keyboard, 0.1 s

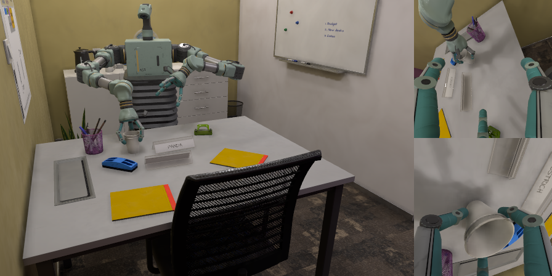R -349 566 1447, 17 94 -30, 12 -32 -94, 62, tips 0 -39 146, 35 19 146, -35 19 146. L -218 413 1713, -56 60 -57, -63 13 77, 142, tips 0 82 147, 71 -41 147, -71 -41 147. Base. Camera 625, 0 36 93, 100 0 0

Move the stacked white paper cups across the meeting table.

R> thumb 0 -1 0 index 2 1 0 middle -2 1 0 L> x14
